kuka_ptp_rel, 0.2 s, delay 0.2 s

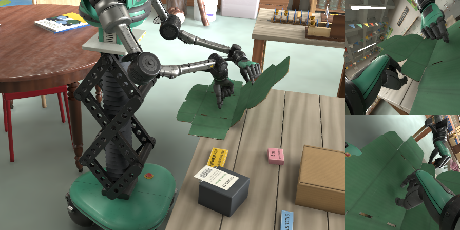R joints 38 27 -61 88 56 -61 -46, 438 -30 821, 15 -18 -97, 4 98 -17, 22, tips 15 19 124, 16 68 125, 6 43 74, -10 40 66, -21 39 59. L joints 21 13 1 55 97 -63 -105, 550 163 836, 41 -52 -75, -36 66 -66, 0, tips 15 -38 123, 16 -57 124, 6 -44 73, -10 -40 65, -21 -39 59. Torso joints 358. Base. Camera 608 -1784 1710, -18 86 -48, 97 23 3

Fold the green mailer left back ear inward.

R: GRIP(37.0)
R: SET_index({index_x -0.3, index_y 2.4, index_z -0.5})
L: PTP_REL {A1 -5.37, A2 0.63, A3 -0.93, A4 8.11, A5 0.05, A6 2.26, A7 3.03}
L: GRIP(4.3)
